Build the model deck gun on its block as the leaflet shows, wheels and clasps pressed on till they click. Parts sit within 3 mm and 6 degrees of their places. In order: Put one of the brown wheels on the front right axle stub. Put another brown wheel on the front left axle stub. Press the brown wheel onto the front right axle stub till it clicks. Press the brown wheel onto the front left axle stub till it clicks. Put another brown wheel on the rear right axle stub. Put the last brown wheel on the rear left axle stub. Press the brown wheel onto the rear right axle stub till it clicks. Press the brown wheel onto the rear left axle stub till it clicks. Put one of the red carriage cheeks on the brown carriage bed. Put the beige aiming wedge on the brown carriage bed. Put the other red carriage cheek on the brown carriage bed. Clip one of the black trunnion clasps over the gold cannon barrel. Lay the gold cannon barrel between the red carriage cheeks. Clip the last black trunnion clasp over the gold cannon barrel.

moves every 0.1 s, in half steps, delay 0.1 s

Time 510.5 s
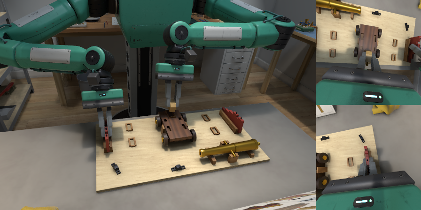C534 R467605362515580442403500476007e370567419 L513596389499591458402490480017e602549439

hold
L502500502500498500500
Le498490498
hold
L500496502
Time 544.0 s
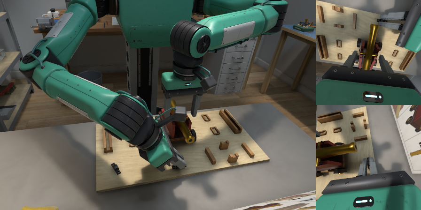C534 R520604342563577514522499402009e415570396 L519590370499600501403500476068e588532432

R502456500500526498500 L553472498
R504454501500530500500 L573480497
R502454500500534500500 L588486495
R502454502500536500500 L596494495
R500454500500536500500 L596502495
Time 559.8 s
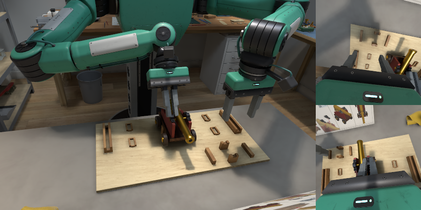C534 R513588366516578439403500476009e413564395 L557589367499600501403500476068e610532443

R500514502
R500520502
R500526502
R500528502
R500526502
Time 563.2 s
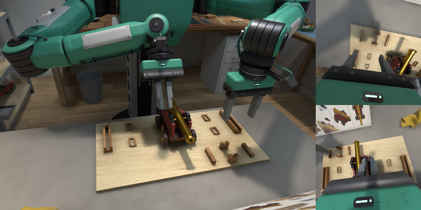C534 R505581369516578439403500475013e404560396 L557589367499600501403500476068e610532443

R429482517502500500540
R441484515500500500533
R458488510
R474492508
R487496504
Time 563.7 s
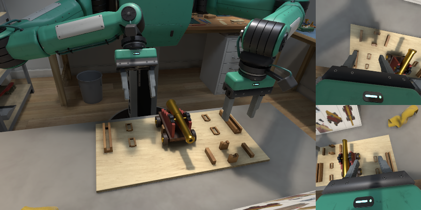C534 R489578372516578439403501475060e390558402 L557589367499600501403500476068e610532443

hold
hold
hold
hold
hold
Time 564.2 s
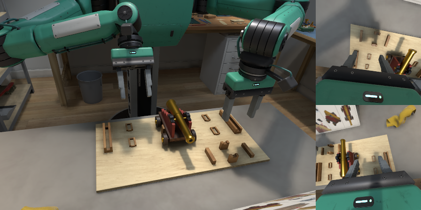C534 R488578372516578440403501475060e389557402 L557589367499600501403500476068e610532443

hold
hold
hold
hold
hold
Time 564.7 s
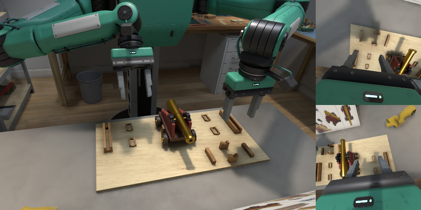C534 R488578372516578439403501475060e389557402 L557589367499600501403500476068e610532443

done
